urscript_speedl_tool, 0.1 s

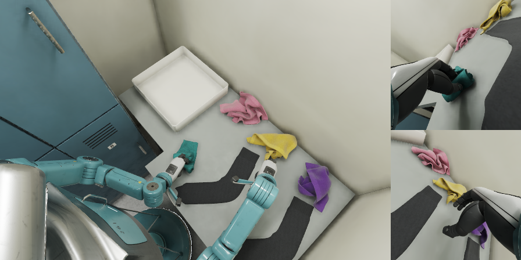R 191 841 201, 0 100 0, 58 0 82, 60, tips 15 9 124, 21 84 125, 4 84 125. L -117 919 263, 13 95 27, -40 30 -87, 8, tips 15 -43 124, 21 -66 126, 4 -66 125. Base. Camera 1744, -6 90 43, 100 7 0

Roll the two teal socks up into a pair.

speedl(in_tool([0.000, 0.000, 0.000, 0.00, 0.00, 0.00]), a=5) # right
rq_move(97) # right
set_thumb([0.000, 0.000, 0.000]) # right
set_index([0.000, 0.000, 0.000]) # right
set_middle([0.000, 0.000, 0.000]) # right
speedl(in_tool([0.007, 0.026, -0.003, 0.00, 0.00, 0.00]), a=5) # left
rq_move(255) # left
set_thumb([0.000, 0.000, 0.000]) # left
set_index([0.000, 0.000, 0.000]) # left
set_middle([0.000, 0.000, 0.000]) # left
set_base([0.000, 0.000, 0.00])
